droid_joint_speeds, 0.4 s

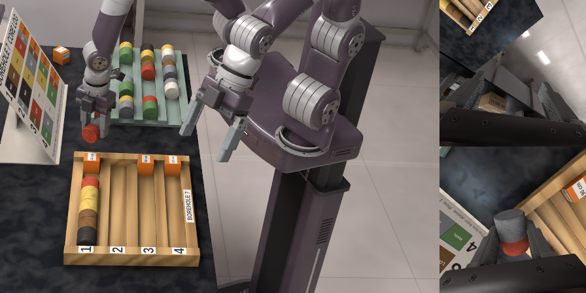R joints 8 36 25 102 -1 17 -46, 421 -238 972, 0 -1 -100, -64 77 0, 46. L joints 19 -15 14 117 0 42 0, 379 298 1294, 37 13 -92, -32 95 0, 94. Torso joints 847. Base. Camera 922 1259 2080, -42 -70 -58, -89 43 13

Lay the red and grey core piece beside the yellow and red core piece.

[-0.49, 0.24, -0.08, -0.31, -0.02, 0.15, -0.64, 0.65, 0.00, 0.00, 0.00, 0.00, 0.00, 0.00, 0.01, 0.00, 0.000, 0.000, 0.000, 0.000]
